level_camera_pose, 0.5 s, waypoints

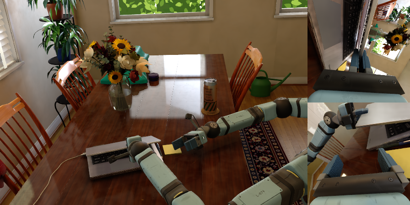R 69 781 1187, -83 7 -55, -47 43 77, 94. L -140 741 1140, -29 42 86, -11 -91 40, 6. Camera 1606, -3 43 90, 100 6 0
R517695547417507445453543577094 L465685535471542586489409540006

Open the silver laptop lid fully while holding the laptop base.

L470685538460542581481409538000
